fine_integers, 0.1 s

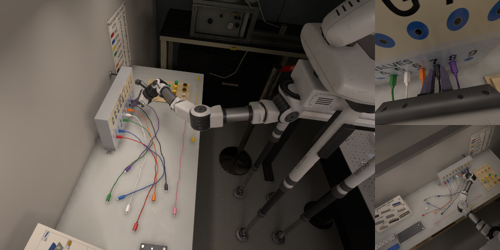R 972 -204 871, 71 0 -71, 0 -100 -1, 15. Base. Camera 646 717 1760, 0 -67 -74, -99 -9 9
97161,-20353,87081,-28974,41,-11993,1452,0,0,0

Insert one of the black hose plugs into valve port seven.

97023,-20315,87179,-28941,20,-12010,2952,18,-4,-1
